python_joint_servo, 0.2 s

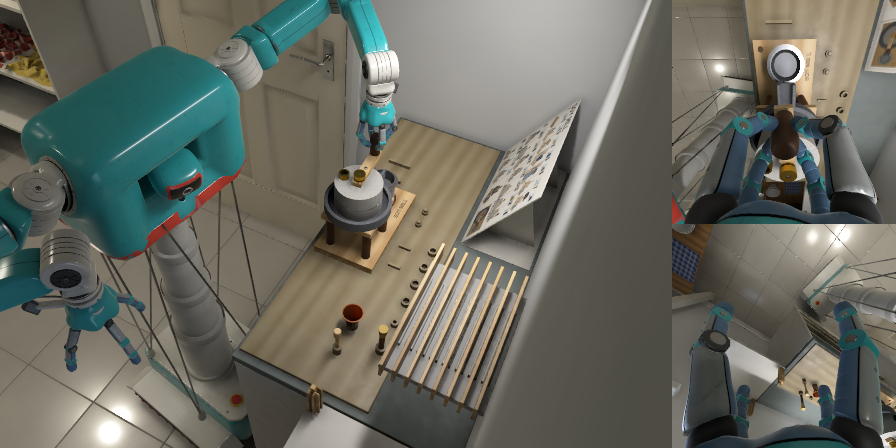R joints 66 91 -38 124 -67 104 144, 328 -360 372, 0 0 -100, 0 100 0, 126, tips 0 -73 123, 72 0 123, 0 72 123, -72 0 123. L joints 97 100 -95 122 -75 79 93, 355 411 289, 1 0 -100, 59 81 1, 22, tips 0 19 122, 18 0 123, 0 -17 123, -18 0 122. Torso joints 590. Base. Camera 952 -543 1279, -39 52 -76, 79 61 1
right.servo_j([1.144, 1.594, -0.655, 2.164, -1.172, 1.814, 2.506])
right.gripper.move(0.126)
right.move_thumb(0.000, -0.073, 0.123)
right.move_index(0.072, 0.000, 0.123)
right.move_middle(0.000, 0.072, 0.123)
right.move_ring(-0.072, 0.000, 0.123)
left.servo_j([1.691, 1.737, -1.659, 2.126, -1.316, 1.387, 1.617])
left.gripper.move(0.022)
left.move_thumb(0.000, 0.019, 0.122)
left.move_index(0.018, 0.000, 0.123)
left.move_middle(0.000, -0.017, 0.123)
left.move_ring(-0.018, 0.000, 0.122)
torso.move(0.590)
base.move(0.000, 0.000, 0.000)

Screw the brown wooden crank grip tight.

right.servo_j([1.143, 1.595, -0.655, 2.163, -1.172, 1.813, 2.505])
left.servo_j([1.655, 1.735, -1.617, 2.129, -1.321, 1.398, 1.124])
left.gripper.move(0.008)
left.move_thumb(0.000, 0.003, 0.114)
left.move_index(-0.005, 0.000, 0.109)
left.move_middle(0.000, 0.006, 0.109)
left.move_ring(0.004, 0.000, 0.109)
